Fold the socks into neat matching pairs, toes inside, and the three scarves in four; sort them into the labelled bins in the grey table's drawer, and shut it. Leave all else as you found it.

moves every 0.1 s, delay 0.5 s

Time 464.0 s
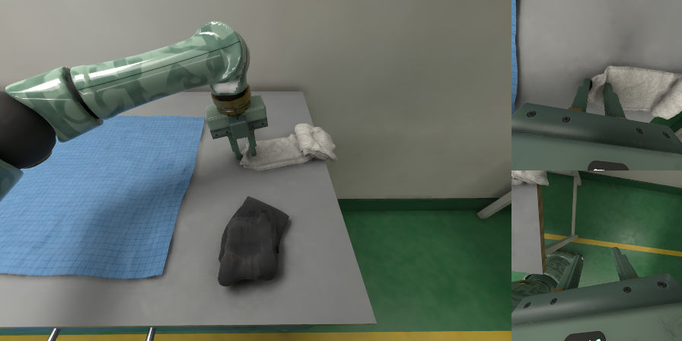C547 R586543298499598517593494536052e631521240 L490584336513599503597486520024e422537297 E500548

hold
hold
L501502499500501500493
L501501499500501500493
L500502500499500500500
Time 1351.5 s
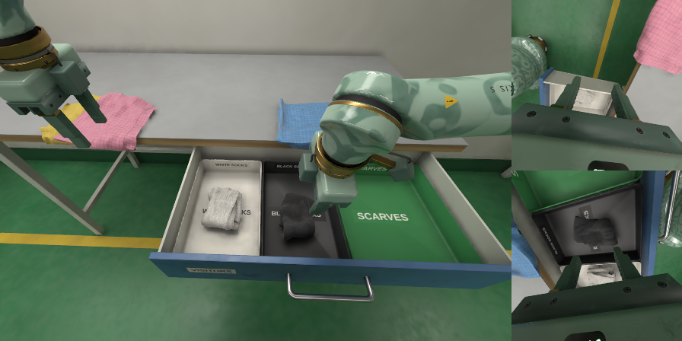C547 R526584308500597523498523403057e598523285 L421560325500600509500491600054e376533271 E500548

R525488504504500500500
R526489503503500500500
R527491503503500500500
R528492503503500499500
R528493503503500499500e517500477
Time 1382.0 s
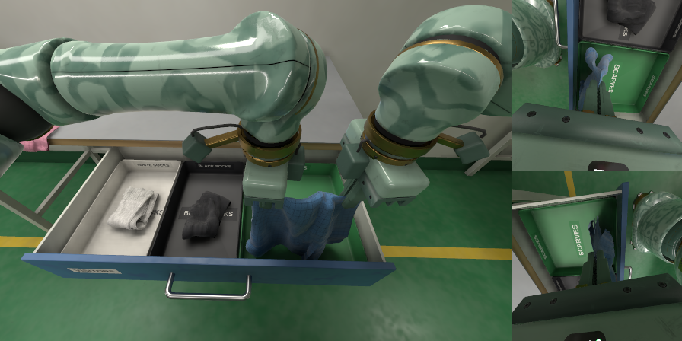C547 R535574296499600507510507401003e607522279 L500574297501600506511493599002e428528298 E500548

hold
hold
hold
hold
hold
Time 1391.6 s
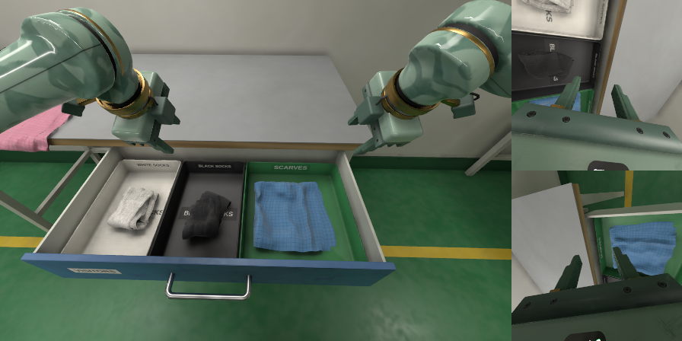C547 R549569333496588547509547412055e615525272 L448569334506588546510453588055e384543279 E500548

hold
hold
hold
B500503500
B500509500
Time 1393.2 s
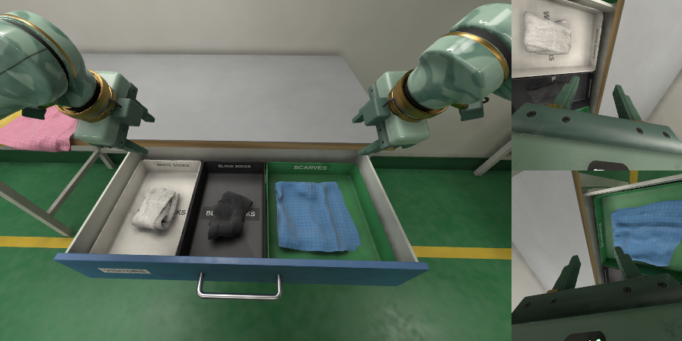C547 R550569333496587549509549413060e614525270 L439569334506587550510450586060e374545272 E500548

B500565500
B500567500
B500569500
B499570500
B499571500
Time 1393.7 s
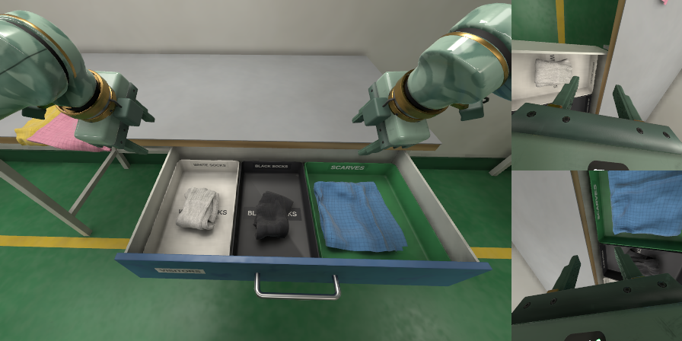C547 R550569333496587549509549413060e613525270 L439569334506587550510450586060e373545272 E500548

B500570501
B500569501
B500568500
B500566500
B500564500
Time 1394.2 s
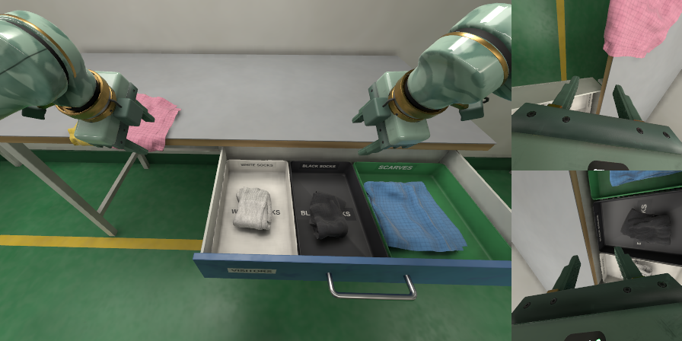C547 R551569333496587549509549413060e612525270 L439569334506587550510450586060e373545272 E500548

B500561500
B500558500
B500554500
B500549500
B500545500
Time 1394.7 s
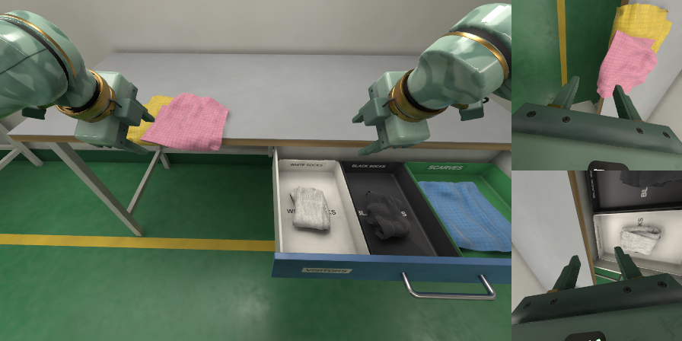C547 R551569333496587549509549413060e613525270 L439569334506587550510450586060e374545272 E500548

B500540500
B500535500
B500529500
B500523500
B500517500
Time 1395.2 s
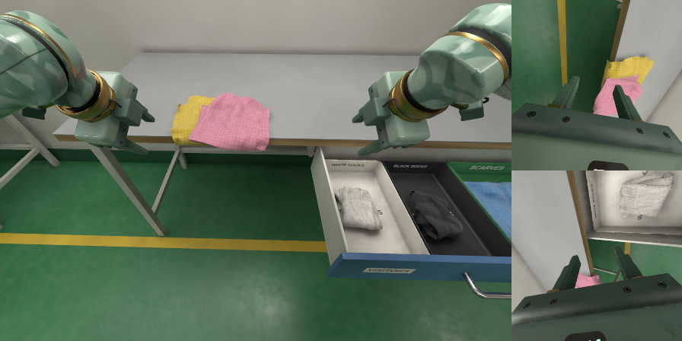C547 R551569333496587549509549413060e614525270 L439569334506587550510450586060e375545272 E500548

B500511500
B500505500
hold
hold
R500500501501500500500 L506502501502500500500
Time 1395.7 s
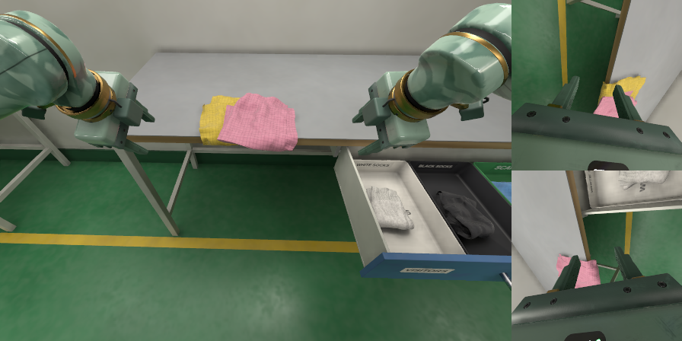C547 R551569333496587549509549413060e616525270 L439569334506587550510450586060e377545272 E500548

R499501503502500500505 L512505504503500500505
R498503504502500500500 L517508505504500499500
R498504505502500501507 L519509506505500499509
R496504506503500501500 L520509506506500499500
R495505506503500500505 L521510507507500499505
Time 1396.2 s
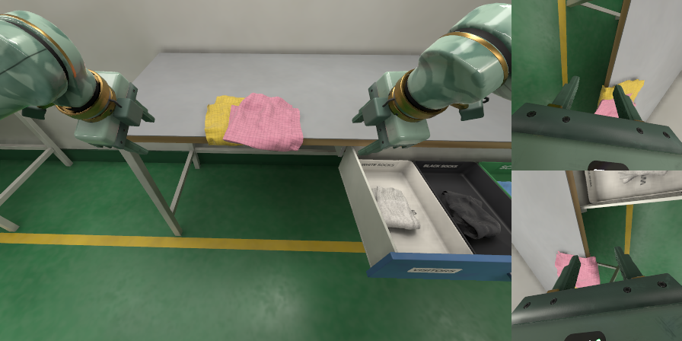C547 R550569333496587549509549414060e616525270 L439569334506586550510449586060e378546272 E500548

R493508506503500500500 L522512509507500499500
R492509506503500501504 L522512510507500499504
R491510506504500501500 L523513510507500499500
R490511506504500500505 L523513510507500499505
R488512506503500500500 L522513511508500499500
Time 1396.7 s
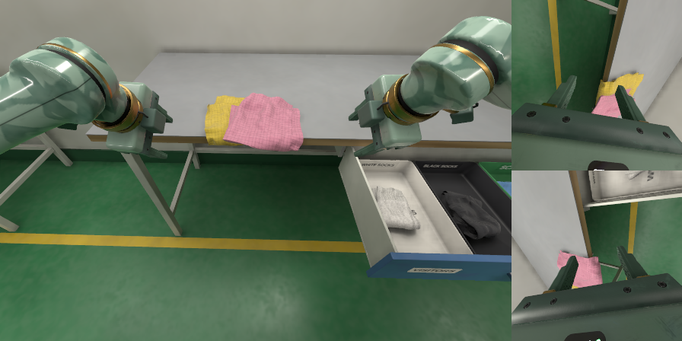C547 R549571336495585553508553416074e615527272 L449574338507581558509442581074e384551277 E500548

R487512506504500501503 L521514512508500499500
R486514505504500501500 L521514511508500499500
R485515505504500501500 L520515511508500499500
R482517505504500500500 L519515511508500499500
R480518504504500500505 L517515511507500499500
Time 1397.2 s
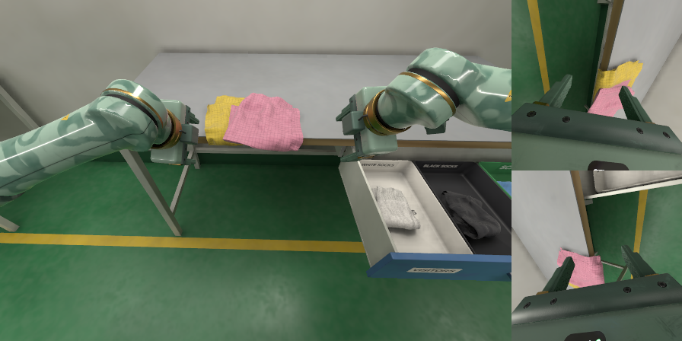C547 R544577340495581558508558419083e612531276 L462581344508573568508431572083e393560282 E500548

R480517504504500500500e484508513 L513512513506500499500
R482514505503500501500 L509506515505500500500
R484511505503500501500 L505503516503500500500
R486509505503500500504e487504508 L503501518502500499500
R488507504e487497508 L502500518
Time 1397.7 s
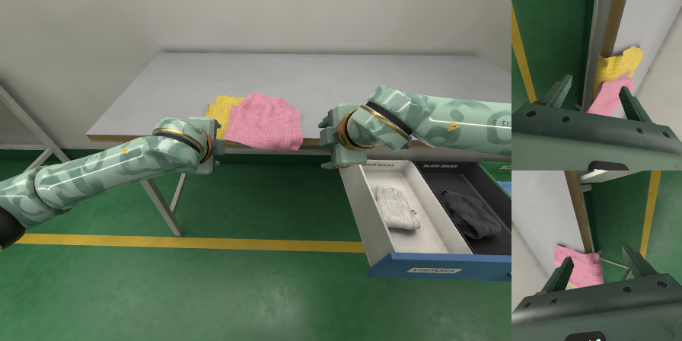C547 R535586343494576564508564424091e605537282 L473590351509562578507422562083e402569284 E500548

R490505503501500500500e489493507 L501499516501500500500
R495503502e494495504 L500499509
L500499503
hold
hold
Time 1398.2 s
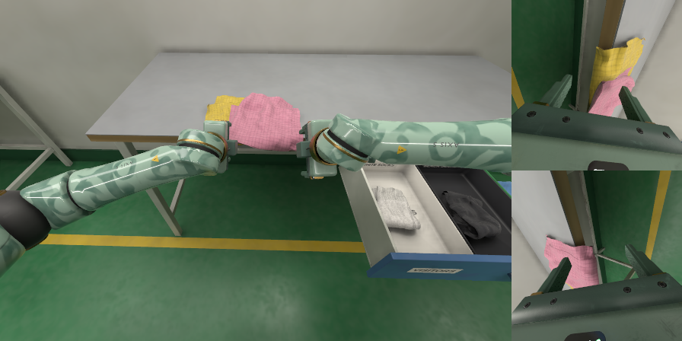C547 R526593346493573568507569428095e597539288 L477593360509557582506418556083e407569286 E500548

hold
hold
L499500499
L498500499
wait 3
L501499500
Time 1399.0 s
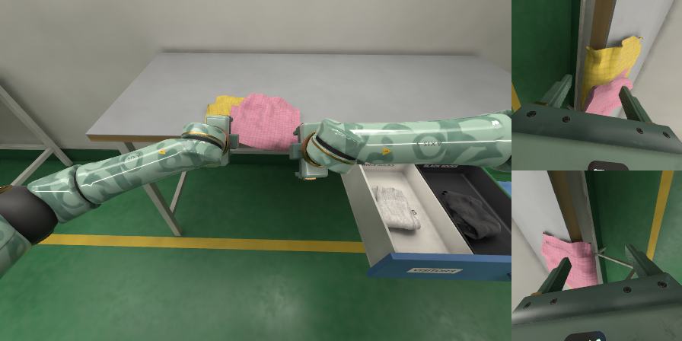C547 R524594347493572569507569428095e596538289 L477593364509556582506417556083e407569286 E500548

L502498503501501500500
L502498505
L501499505
L502498504
L502497503500500500494
L501496500
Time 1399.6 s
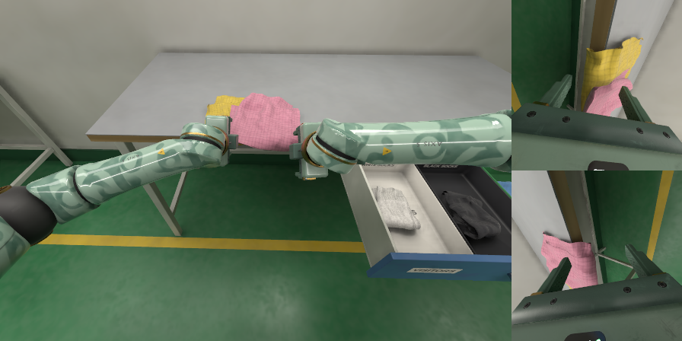C547 R524594347493572569507569428095e596538289 L477593364509556582506417555083e407569286 E500548

L500495498500500500494
L500494498
L500494498500500500495
L500495498
L500495498501500500493
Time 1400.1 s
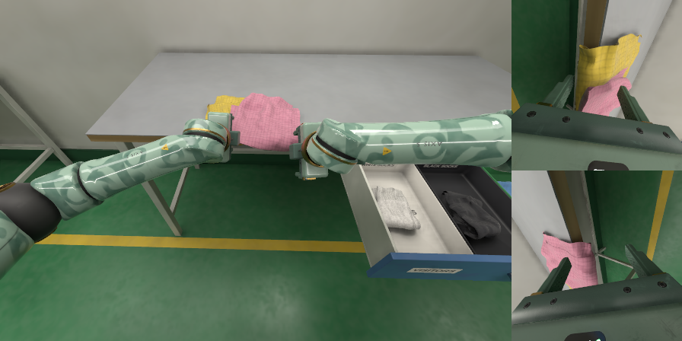C547 R524594347493572569507569428095e596538288 L478592366510556582507417555077e409568287 E500548

L500495498
L500496498500500500493
L500496498
L500495497500500500494
L499495497
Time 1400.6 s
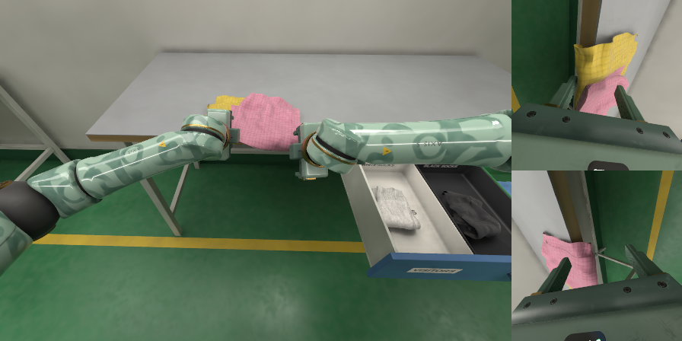C547 R524594347493572569507569428095e596538289 L478590366510555583507417555059e408567287 E500548

L499497498
hold
hold
L500499499500500500493
hold
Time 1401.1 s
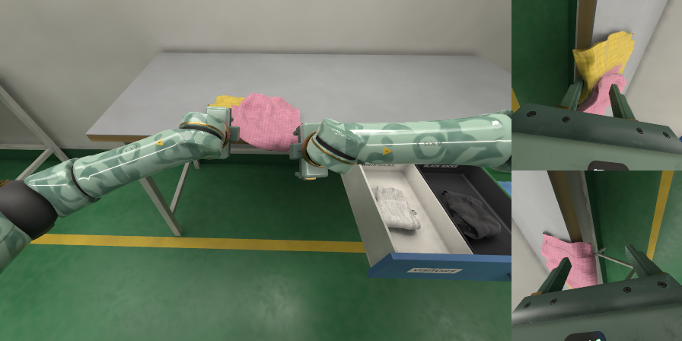C547 R524594347493572569507569428095e596538289 L478588365510555583507417555046e408567288 E500548

L500499499
hold
L500499499500500500493
L500499498
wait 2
L500499500500500500494
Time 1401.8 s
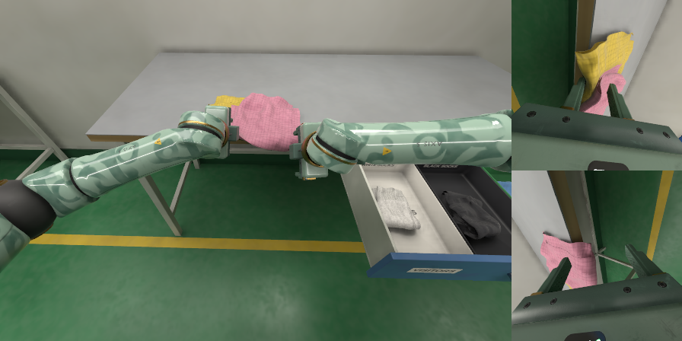C547 R524594347493572569507569428095e596538289 L478587364510556583507417555039e408567288 E500548

L500499499
hold
hold
L500500499500500500493
hold
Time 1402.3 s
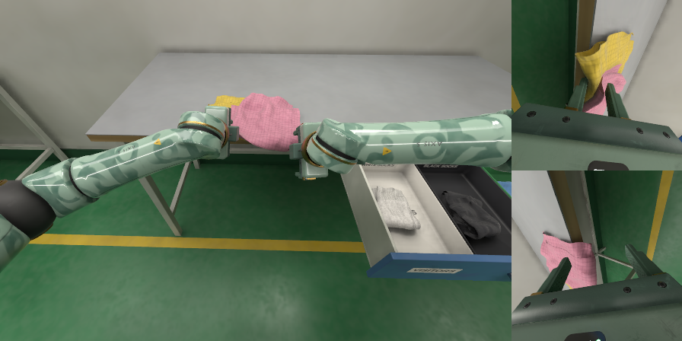C547 R524594347493572569507569428095e596538289 L478587364510556583507417555026e408567288 E500548

L500500499500500500494
hold
hold
hold
L500499500500500500487
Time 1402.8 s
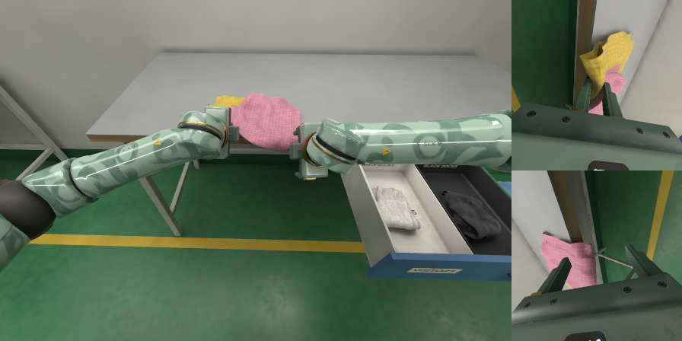C547 R524594347493572569507569428095e596538289 L478588364510556582507417555019e408567287 E500548

hold
hold
hold
hold
hold
R495500501501499500500 L500500499
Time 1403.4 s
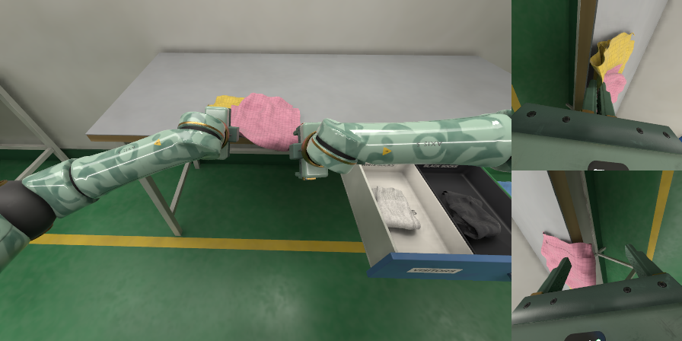C547 R524594347493572569507569428095e596538289 L478588364510556582507417555003e408567287 E500548

R491501503502498500500e493497504
R488502505502498501500e490495505
R487501506502497501500e490496505
R487501507502497500500e490498505
R487502509502497500500e489499505
R487501510503497501500e490500505
R487500511503497501500e490501505
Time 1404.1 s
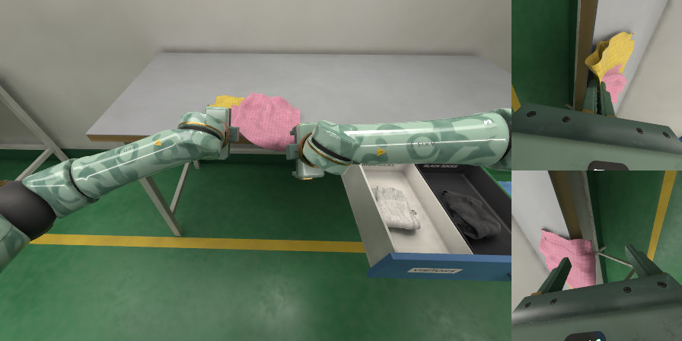C547 R520595349491571570508571430095e593537290 L478588364510556582507417555003e408567287 E500548

R488500513502498500500
R489499515502499500500
R492499515502499501500
R497499514502499501500
R499499513
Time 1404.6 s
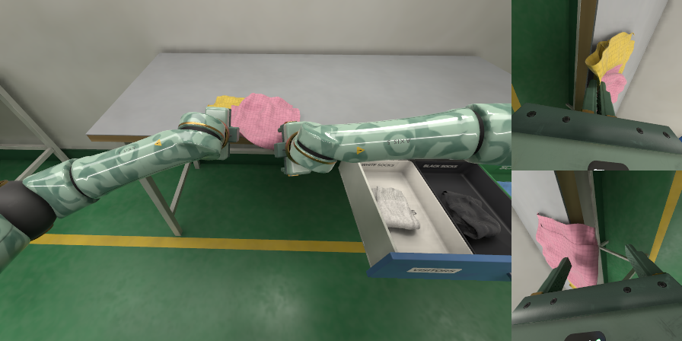C547 R513596354486567573512574434095e587537293 L478588364510556582507417555003e408567287 E500548

R500498513502500500500
R500497512
R500497510
hold
R500499501
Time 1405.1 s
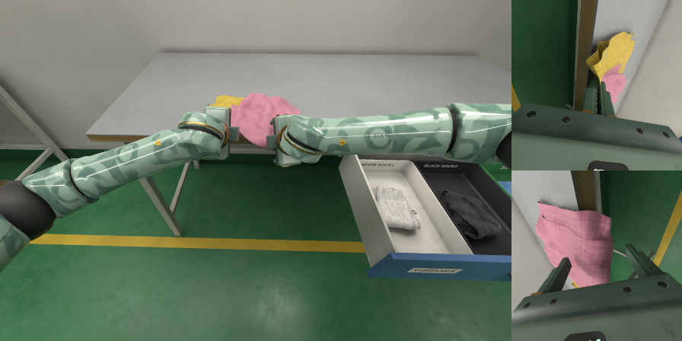C547 R510596362485565574512576436095e583539295 L478588364510556582507417555003e408567287 E500548

hold
hold
R500499499501500500493
R500497497
R500495496e501494499
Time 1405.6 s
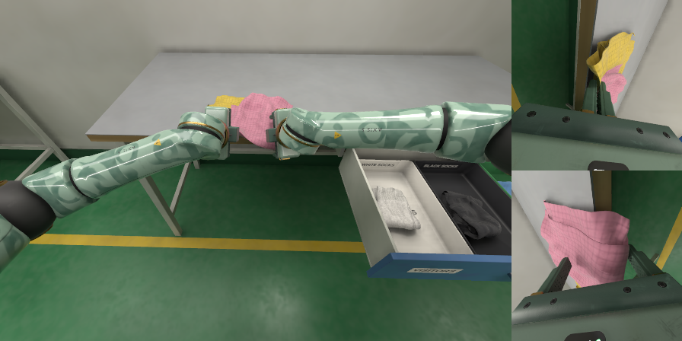C547 R510595367485564575513577437095e581540295 L478588364510556582507417555003e408567287 E500548

R500494496500500500494e501493499
R500494496e502495499
R501495497500500500492e502497500
R500495497e504497499
R500496495500500500492e502497499
R500495495
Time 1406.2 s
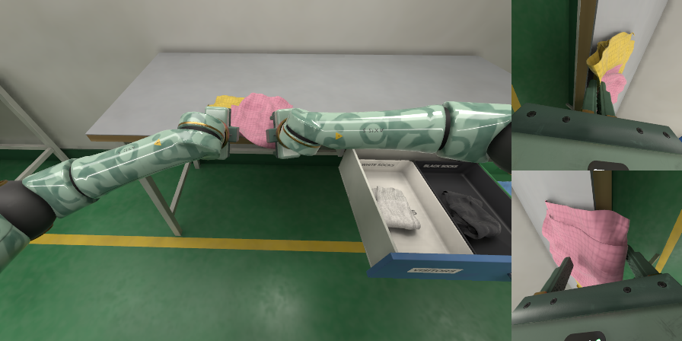C547 R510594366485564576513577438082e582538295 L478588364510556582507417555003e408567287 E500548

R500495496
R500495496500500500491
R500495496
R500494497500500500491
R499494497
